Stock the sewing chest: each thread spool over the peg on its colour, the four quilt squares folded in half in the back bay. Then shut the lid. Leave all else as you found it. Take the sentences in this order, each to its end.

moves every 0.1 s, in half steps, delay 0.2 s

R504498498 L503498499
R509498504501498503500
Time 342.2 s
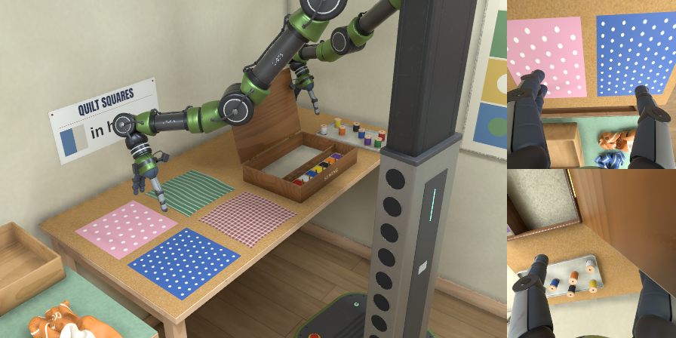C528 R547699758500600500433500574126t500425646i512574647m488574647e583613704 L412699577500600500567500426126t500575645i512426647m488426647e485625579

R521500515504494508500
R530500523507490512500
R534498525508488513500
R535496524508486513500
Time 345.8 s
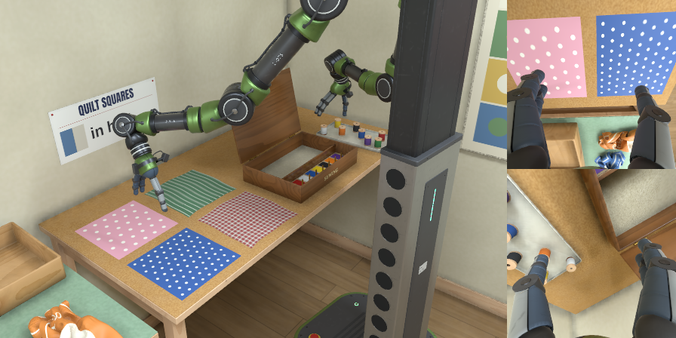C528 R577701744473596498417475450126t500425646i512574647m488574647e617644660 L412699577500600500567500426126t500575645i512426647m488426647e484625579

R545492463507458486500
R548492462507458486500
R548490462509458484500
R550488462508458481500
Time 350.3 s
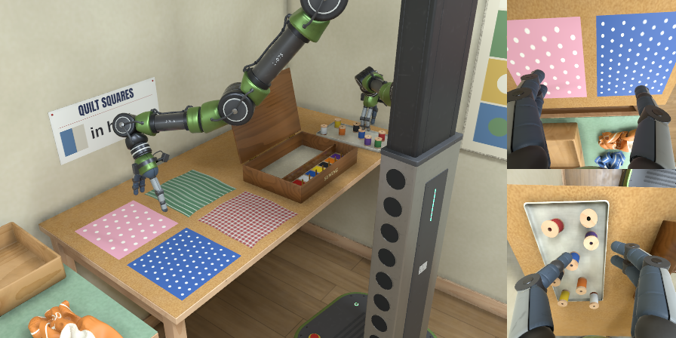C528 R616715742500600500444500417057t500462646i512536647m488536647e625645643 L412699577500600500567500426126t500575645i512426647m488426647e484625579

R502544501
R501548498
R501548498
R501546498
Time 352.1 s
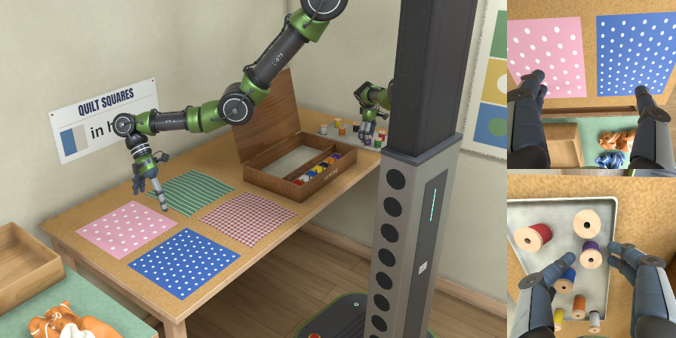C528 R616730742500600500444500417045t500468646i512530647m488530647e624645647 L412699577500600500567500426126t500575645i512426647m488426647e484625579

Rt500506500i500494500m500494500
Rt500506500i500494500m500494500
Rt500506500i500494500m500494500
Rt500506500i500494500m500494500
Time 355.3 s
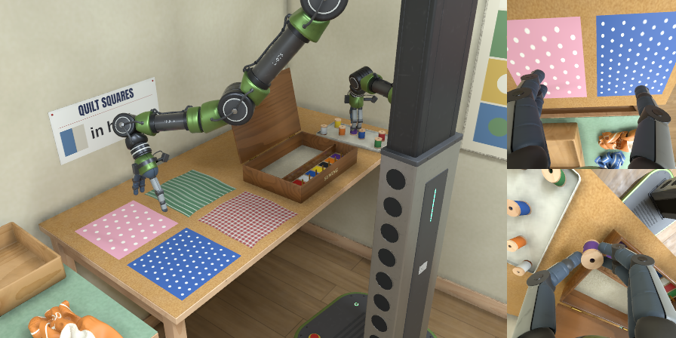C528 R595706718501600500508500400022t500479645i512518647m488519647e636642624 L412699577500600500567500426126t500575645i512426647m488426647e484625579

hold
hold
hold
R484498481500488500500
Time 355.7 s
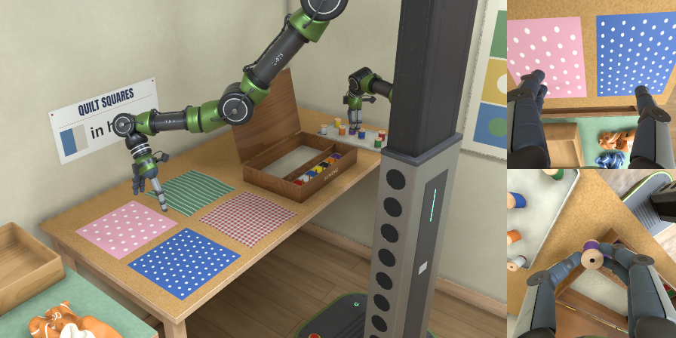C528 R594706718500600500510500400022t500479645i512518647m488519647e636642624 L412699577500600500567500426126t500575645i512426647m488426647e484625579

R466498462500474500500
R450498446500464500500
R444500440500460500500
R450500446499464502500
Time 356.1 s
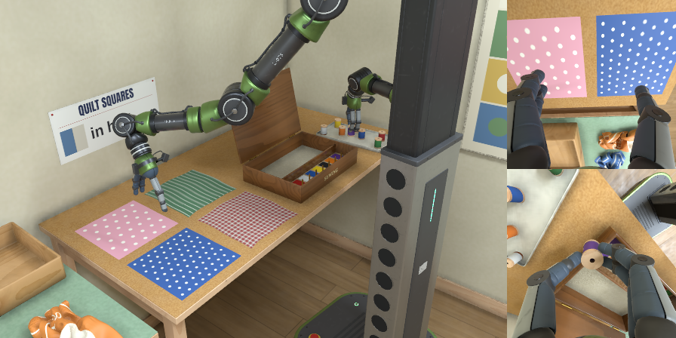C528 R592706715500600500515500401022t500479645i512518647m488519647e637641623 L412699577500600500567500426126t500575645i512426647m488426647e484625579

R460500456499472502500
R475498473499482502500
hold
hold
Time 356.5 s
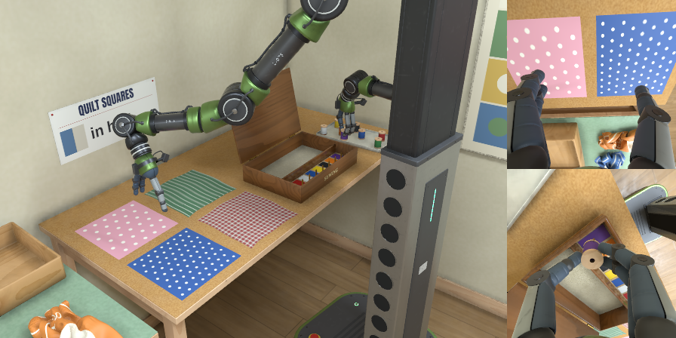C528 R583706707500600500534500406022t500479645i512518647m488519647e643640623 L412699577500600500567500426126t500575645i512426647m488426647e484625579

hold
hold
R503500499
R503504499
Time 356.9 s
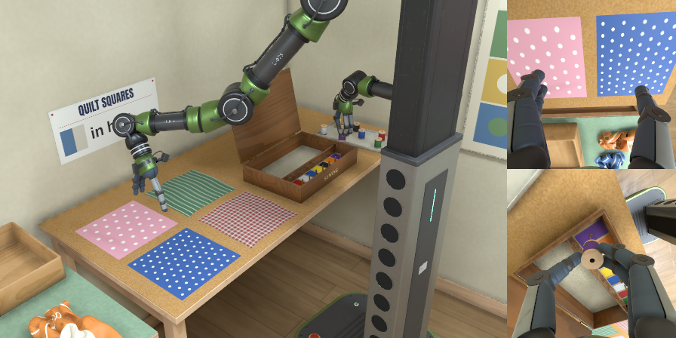C528 R581706705500600500538500408022t500479645i512518647m488519647e644640623 L412699577500600500567500426126t500575645i512426647m488426647e484625579

R503512499
R502524501499500502500
R502536501
R503546502498500503500
R503550502
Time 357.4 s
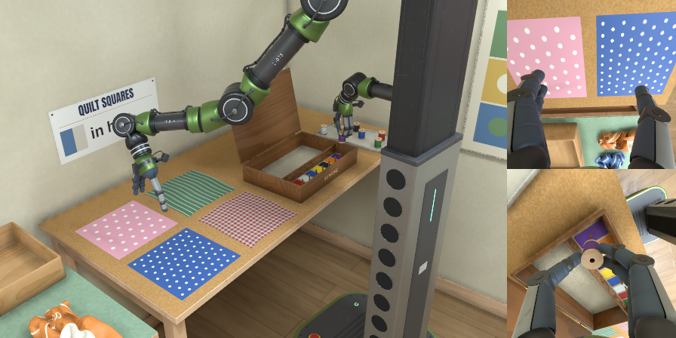C528 R581708705500600499538500407022t500479645i512518647m488519647e644640623 L412699577500600500567500426126t500575645i512426647m488426647e484625579

R503548502498500503500
R502540501
R503528499
R503516499
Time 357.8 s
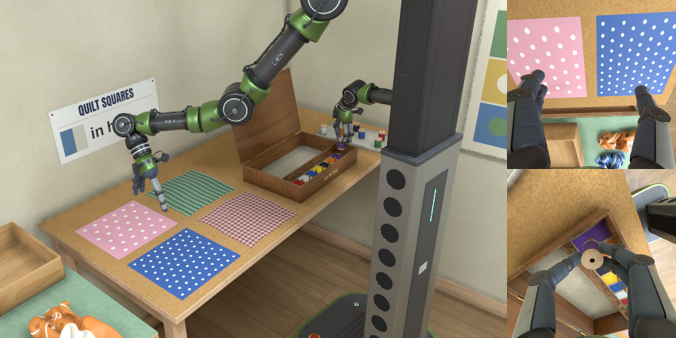C528 R581716705498600498538499408022t500479645i512518647m488519647e642641624 L412699577500600500567500426126t500575645i512426647m488426647e484625579

hold
hold
hold
hold
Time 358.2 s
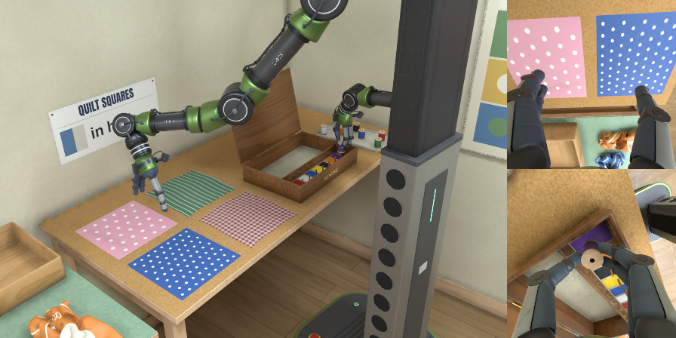C528 R581719705498600498538499408022t500479645i512518647m488519647e641641625 L412699577500600500567500426126t500575645i512426647m488426647e484625579

hold
hold
R502498501
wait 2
R503502499
R503506499
R503508499
R502508501
R502508501
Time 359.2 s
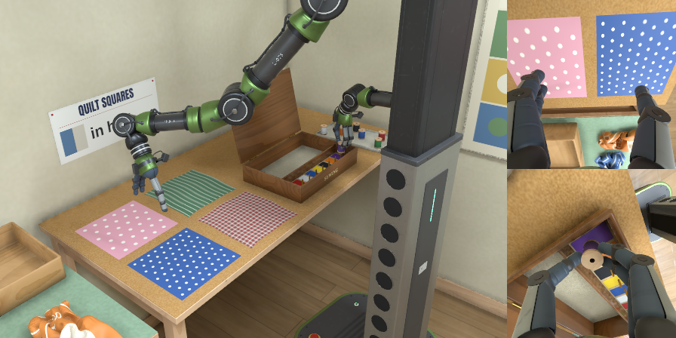C528 R581719705498600498538499408022t500479645i512518647m488519647e641641625 L412699577500600500567500426126t500575645i512426647m488426647e484625579

R503510499
R503510499
R503508499
hold
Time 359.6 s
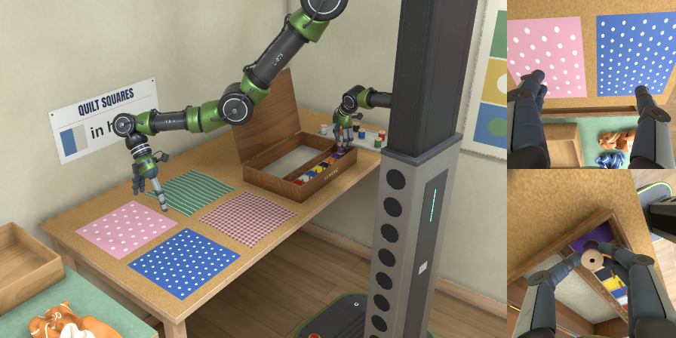C528 R581721705498600498538499408022t500479645i512518647m488519647e641641625 L412699577500600500567500426126t500575645i512426647m488426647e484625579

R503502499
hold
hold
R503506499
R502512501
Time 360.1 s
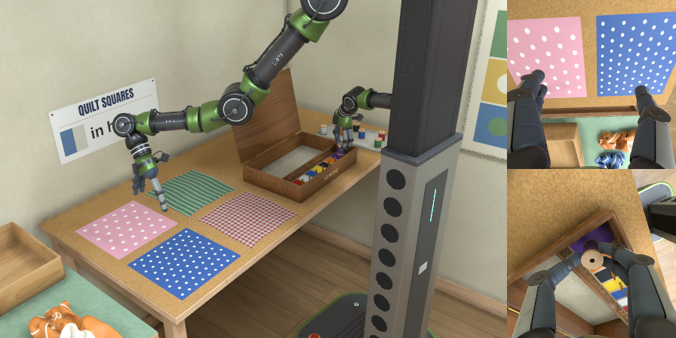C528 R581722705498600498538499408022t500479645i512518647m488519647e641641625 L412699577500600500567500426126t500575645i512426647m488426647e484625579

R502516501
R502516501
R502516501
R502516501
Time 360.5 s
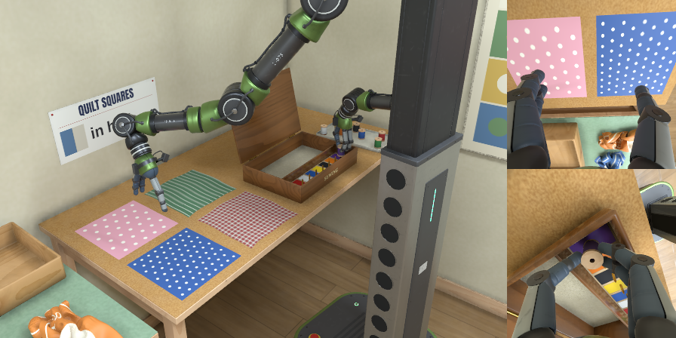C528 R581723706498600498538499408022t500479645i512518647m488519647e640641626 L412699577500600500567500426126t500575645i512426647m488426647e484625579

R503512499
hold
hold
hold
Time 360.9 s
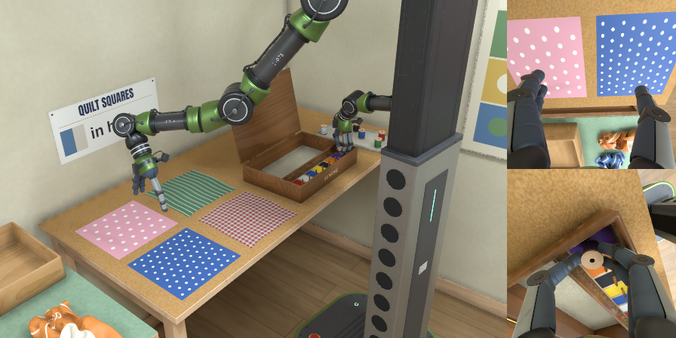C528 R581726706498600498538499408022t500479645i512518647m488519647e640642626 L412699577500600500567500426126t500575645i512426647m488426647e484625579

Rt500508497i500494498m500493498
Rt500503499i500498499m500497499
Rt500499500i500501500m500501500
Rt500498500i500502500m500502500
Rt500497500i500503500m500503500
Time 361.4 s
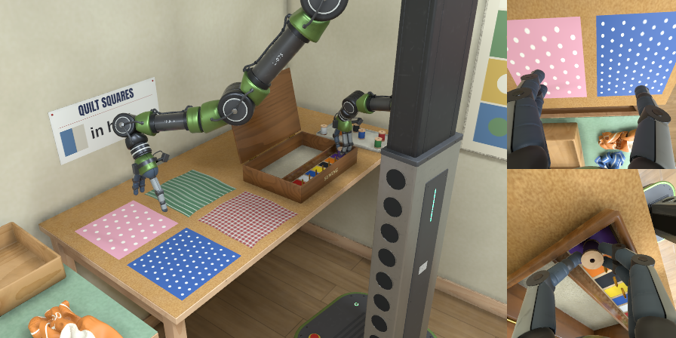C528 R581726706498600498538499408024t500478645i512519647m488520647e640642626 L412699577500600500567500426126t500575645i512426647m488426647e484625579

Rt500496500i500504500m500504500
Rt500491500i500510500m500509500
Rt500493500i500511500
Ri500512500
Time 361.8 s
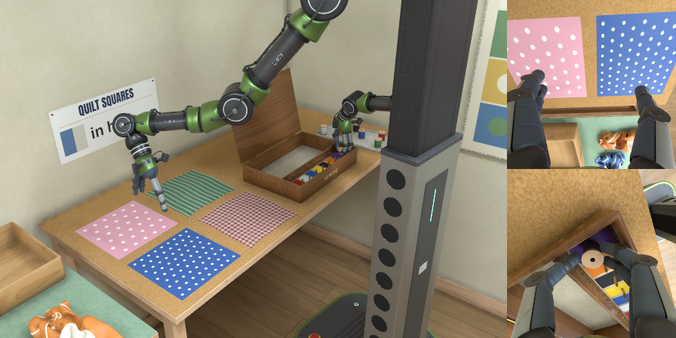C528 R581726706498600498538499408031t500474645i512521647m488524647e640642626 L412699577500600500567500426126t500575645i512426647m488426647e484625579

R504502498i500512500
Ri500512500
Ri500512500
Ri500512501
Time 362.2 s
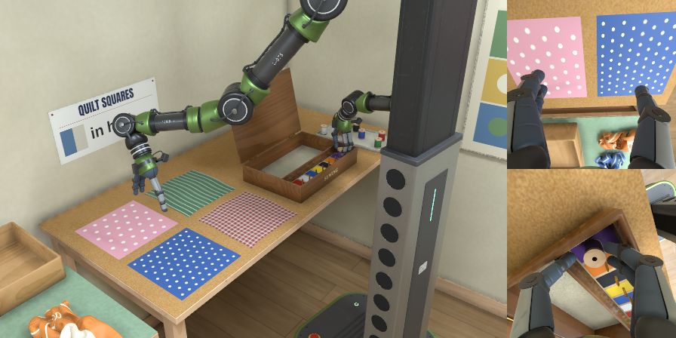C528 R581726706498600498538499408043t500469645i512526646m488530647e640642627 L412700577500600500567500426126t500575645i512426647m488426647e484625579

Ri500513501
hold
Ri500513501
Ri500514501
R507496493
R506486495i500513501
R506472495
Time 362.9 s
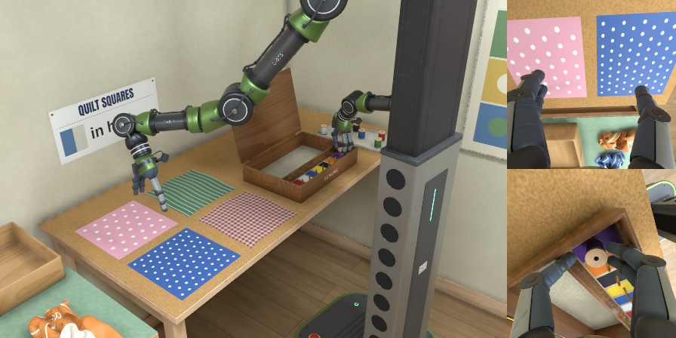C528 R581726706498600498538499407044t500469645i512530646m488531647e640642627 L412700577500600500567500426126t500575645i512426647m488426647e484625579

R505456496501500498500
R505446496i500506500
R503440499504500498500i500497500
R502444501i500491500
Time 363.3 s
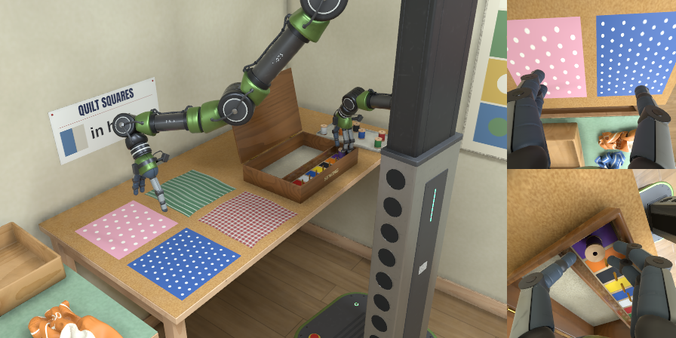C528 R581721705499600498538499407050t500469645i512540647m488531647e641641626 L412699577500600500567500426126t500575645i512426647m488426647e484625579

R502452501i500490499
R503466499501500498500
R503480499
hold
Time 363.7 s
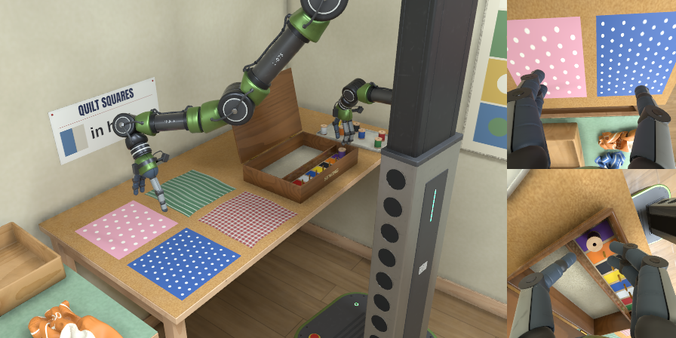C528 R581713706499600500538500407046t500469645i512533647m488531647e643641624 L412700577500600500567500426126t500575645i512426647m488426647e484625579

hold
hold
hold
R505498521500504500500t500498500i500501500m500501499
R509496543500510500500
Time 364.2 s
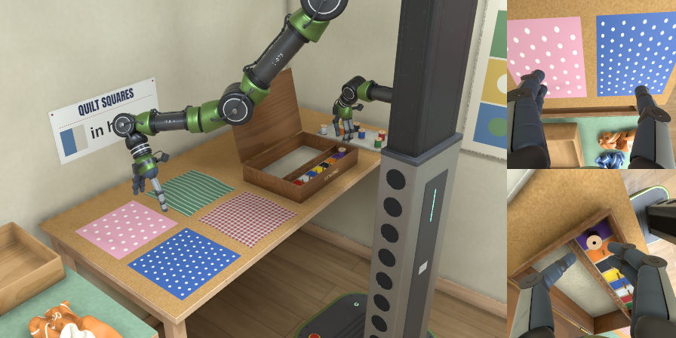C528 R581711705500600500538500407045t500469645i512531646m488531647e643640624 L412699577500600500567500426126t500575645i512426647m488426647e484625579

R515492573500520500500t500499500m500501500
R519492596500526500500
R522492612500530500500
R523492618500532500500
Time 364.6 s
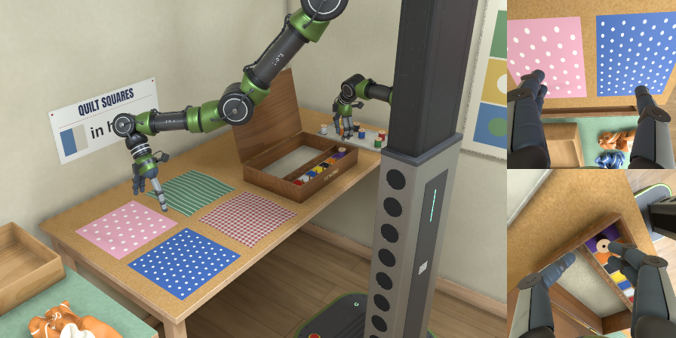C528 R582710713500600500532500405047t500467645i512532646m488532646e639642626 L412699577500600500567500426126t500575645i512426647m488426647e484625579

R525494619500532500500
R525496616500532500500
R525496616503532499500
R523498615503532499500
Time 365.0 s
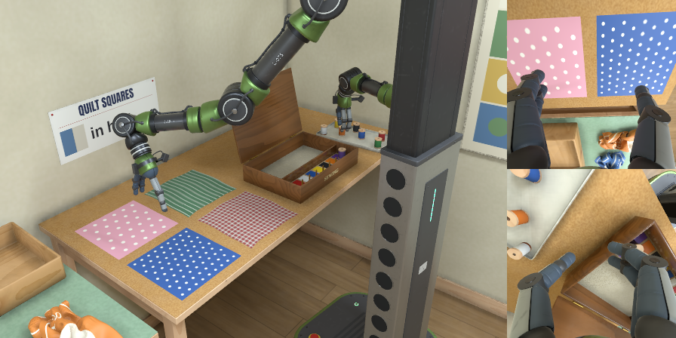C528 R586710731500600499515499401047t500467645i512532646m488532647e629644636 L412699577500600500567500426126t500575645i512426647m488426647e484625579

R523508615501532498500
R522518612500530500500
R524534611500530500500
R521544607502528501500
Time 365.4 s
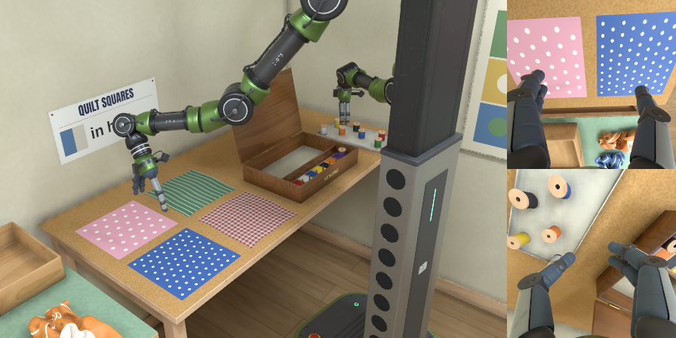C528 R589710750500600500497500400047t500467645i512532646m488532647e622645651 L412699577500600500567500426126t500575645i512426647m488426647e484625579

R518546590503524499500
R515538571503520499500
R509524543
hold
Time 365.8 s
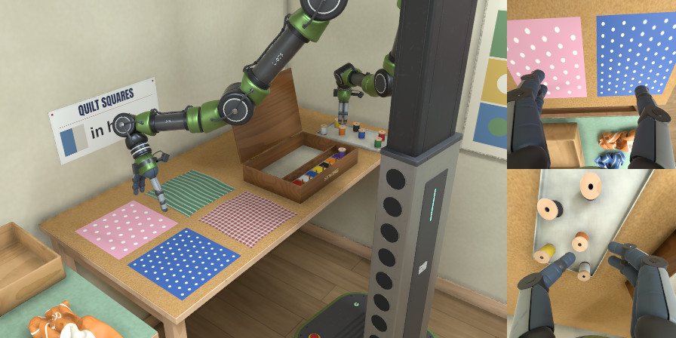C528 R592717767500600500482500402047t500467645i512532646m488532647e617643668 L412699577500600500567500426126t500575645i512426647m488426647e484625579

R504504505500502500500
hold
hold
hold
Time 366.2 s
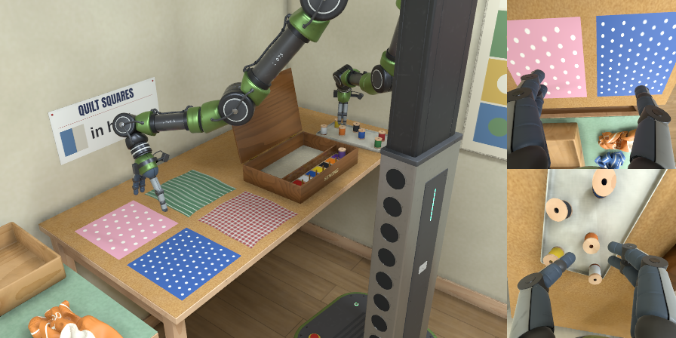C528 R592719770500600500478500402047t500467645i512532646m488532647e615641674 L412699577500600500567500426126t500575645i512426647m488426647e484625579

R503516499
R503534499
R503548499
R503550499
R503536499
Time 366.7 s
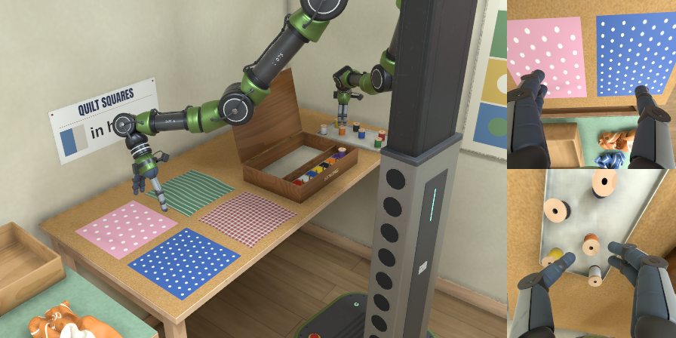C528 R593721770500600500478500402047t500467645i512532646m488532647e615641674 L412699577500600500567500426126t500575645i512426647m488426647e484625579

R503520499
hold
hold
hold
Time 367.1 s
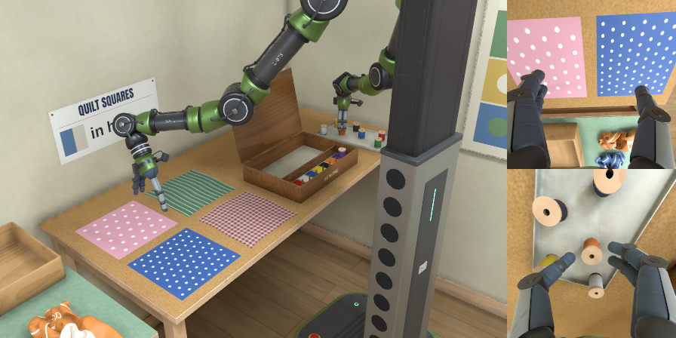C528 R593728771500600500478500402047t500467645i512532646m488532647e614640677 L412699577500600500567500426126t500575645i512426647m488426647e484625579

hold
Rt500505500i500495500m500495500
hold
Rm500495500
Rt500504500i500496500m500495500
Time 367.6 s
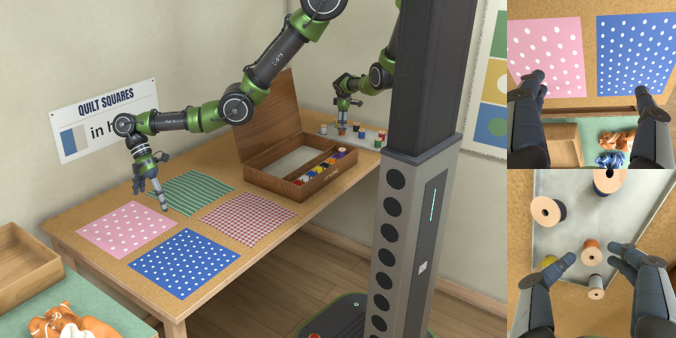C528 R593728771500600500478500402043t500470645i512530646m488530647e614640677 L412699577500600500567500426126t500575645i512426647m488426647e484625579

Rt500504500i500496500m500495500
Rt500504500i500496500m500495500
Rt500504500i500496500m500495500
Rt500504500i500496500m500495500
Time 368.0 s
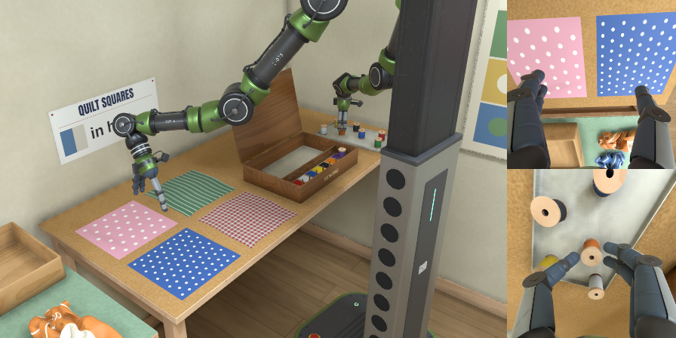C528 R593728771500600500478500402033t500475645i512525646m488524647e614640677 L412699577500600500567500426126t500575645i512426647m488426647e484625579

Rt500504500i500496500m500495500
Rt500502500i500496500m500495500
Rt500499500i500496500m500500499
Rt500501500i500501500m500498499
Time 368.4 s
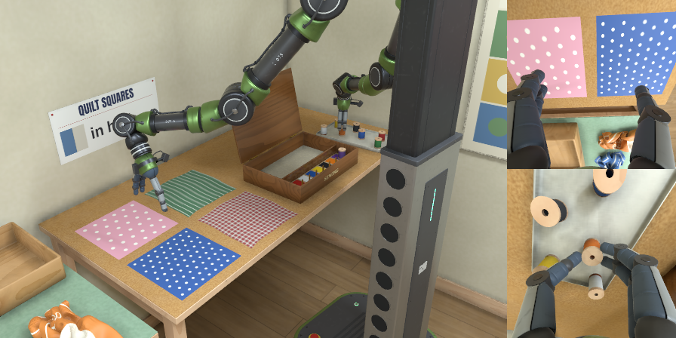C528 R593728771500600500478500402025t500478645i512520646m488520647e614640677 L412699577500600500567500426126t500575645i512426647m488426647e484625579

Rt500506498i500498499m500496498
Rt500510497i500496498m500493498
Rt500510497i500494498m500492498
R503498499i500494498m500491498
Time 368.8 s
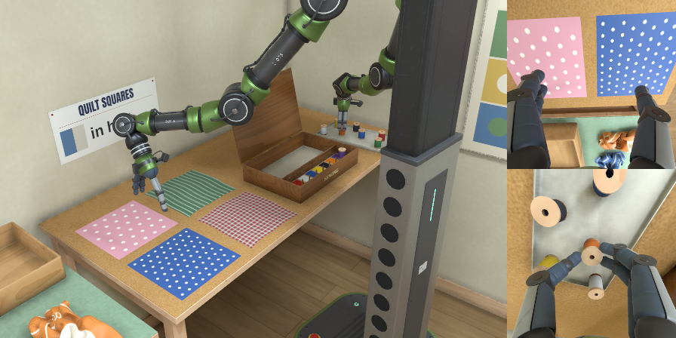C528 R593728771500600500478500402024t500479645i512520646m488519646e614640677 L412699577500600500567500426126t500575645i512426647m488426647e484625579

hold
hold
hold
R503478499
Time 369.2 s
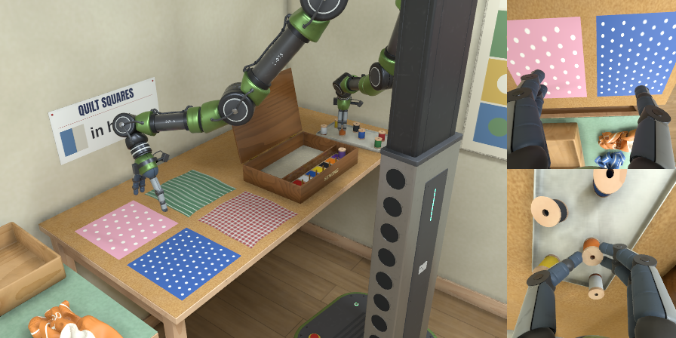C528 R593728771500600500478500402022t500480645i512519646m488519647e614640677 L412699577500600500567500426126t500575645i512426647m488426647e484625579

R503456499500498500500
R501430498500494500500
R502414494500490500500
R496412473500486500500
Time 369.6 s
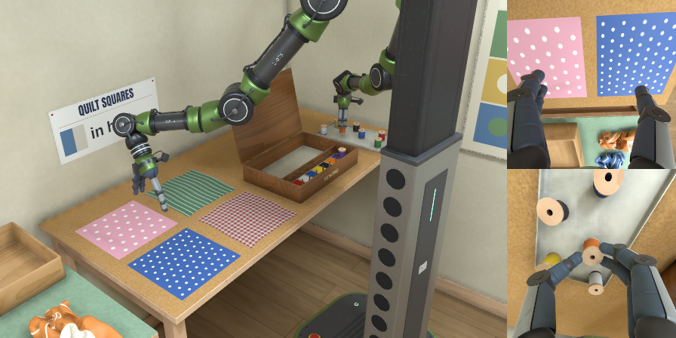C528 R593725771500600500479500402022t500480645i512519646m488519647e614640676 L412699577500600500567500426126t500575645i512426647m488426647e484625579

R489418449500482500500
R482434417500478500500t500509497i500493498m500490497
R476446394500476500500
R475466384500472500500
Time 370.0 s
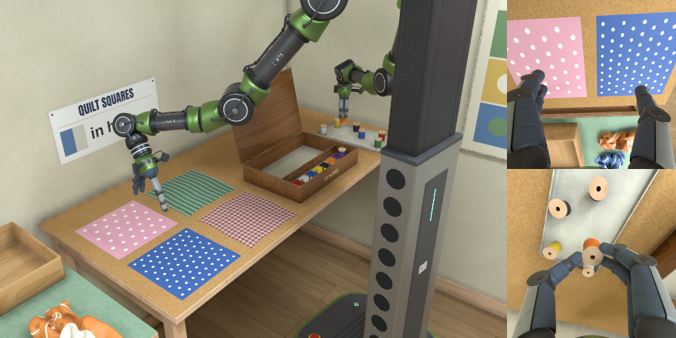C528 R592711766500600500486500401022t500480645i512519646m488519647e617642669 L412699577500600500567500426126t500575645i512426647m488426647e484625579

R475480384499470502500m500491497
R476492389499468502500
R475496391499468502500
R477498392498468499500
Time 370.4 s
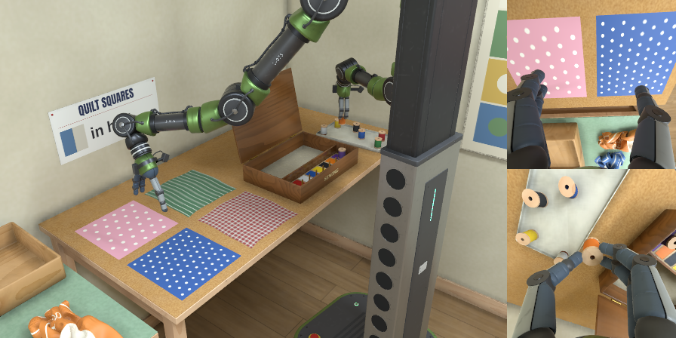C528 R587706748500600501502501400022t500480645i512519646m488518647e621645653 L412699577500600500567500426126t500575645i512426647m488426647e484625579

R475500391498466499500
R476500389499466502500
R475500388499466502500
R476500387499466502500
